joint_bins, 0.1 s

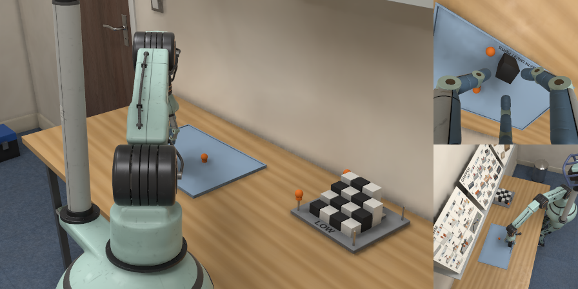R joints -56 60 54 -4 63 -34, 373 555 126, 0 0 -100, -3 100 0, 54, tips 0 -35 146, 30 18 146, -30 17 146. Torso joints 315. Base. Camera -469 -856 897, 53 72 -44, 80 -60 -3

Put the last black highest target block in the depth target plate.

128 132 127 128 125 128 96 128 128 128 128 128 128 128 128 128 128 128 128 128
